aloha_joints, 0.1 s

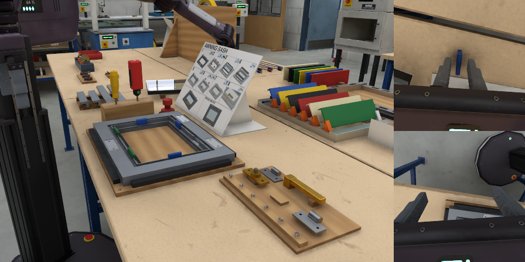R joints 133 58 -129 129 -76 16 81, 376 -242 268, 0 0 -100, -96 26 0, 110. L joints 67 72 -120 36 -46 35 -42, 309 736 26, 1 -1 -100, 92 -39 1, 26. Torso joints 851. Base. Camera 1044 -576 452, -52 77 -37, 83 56 0
[1.161, 1.258, -2.100, 0.632, -0.806, 0.608, -0.741, 0.24, 2.321, 1.017, -2.245, 2.254, -1.327, 0.277, 1.408, 1.00, 0.851, 0.000, 0.000, 0.000]

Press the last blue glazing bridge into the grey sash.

[1.161, 1.260, -2.100, 0.633, -0.807, 0.607, -0.741, 0.00, 2.321, 1.016, -2.245, 2.254, -1.327, 0.277, 1.408, 1.00, 0.851, 0.000, 0.000, 0.000]
